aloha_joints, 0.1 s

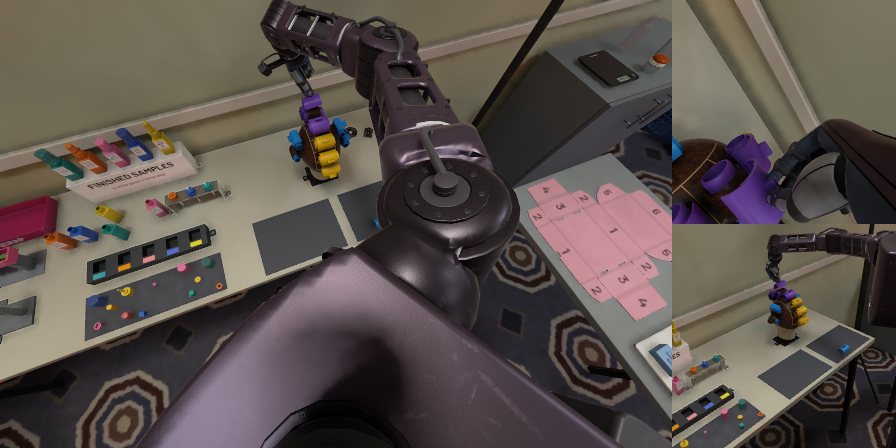R joints 72 53 -76 56 56 -76 26, 539 -479 1077, -43 -15 -89, 82 -48 -31, 0, tips 12 32 104, 19 45 105, 4 45 105, -8 36 47, -18 35 43. Torso joints 853. Base. Head -51 66. Camera 90 -49 1550, 25 -31 -91, -78 -63 0
[1.252, 0.930, -1.323, 0.969, 0.979, -1.323, 0.461, 0.00, 0.012, 0.032, 0.104, 0.019, 0.045, 0.105, 0.004, 0.045, 0.105, -0.008, 0.036, 0.047, -0.018, 0.035, 0.043, 0.853, 0.000, 0.000, 0.000, -0.891, 1.152]

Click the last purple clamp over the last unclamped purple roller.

[1.266, 0.934, -1.373, 0.973, 1.002, -1.300, 0.482, 0.00, 0.014, 0.051, 0.096, 0.017, 0.035, 0.100, 0.004, 0.035, 0.100, -0.008, 0.036, 0.046, -0.018, 0.035, 0.043, 0.852, 0.000, 0.000, 0.000, -0.888, 1.150]
